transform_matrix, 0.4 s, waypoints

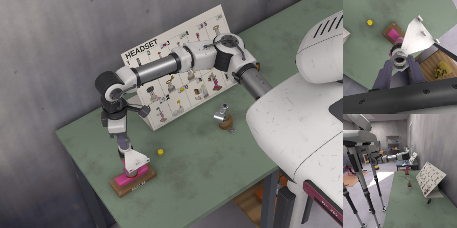R 644 321 220, 0 0 -100, -86 51 0, 33. Base. Camera -290 649 1398, 59 -31 -75, -56 -83 -9
matrix: -0.515 -0.857 0.001 0.644 -0.857 0.515 0.003 0.321 -0.003 0.001 -1.000 0.220; gripper: 0.033
base: 0.000 0.000 0.000

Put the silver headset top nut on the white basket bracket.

matrix: -0.514 -0.858 0.002 0.645 -0.858 0.514 0.003 0.322 -0.004 0.000 -1.000 0.217; gripper: 0.000
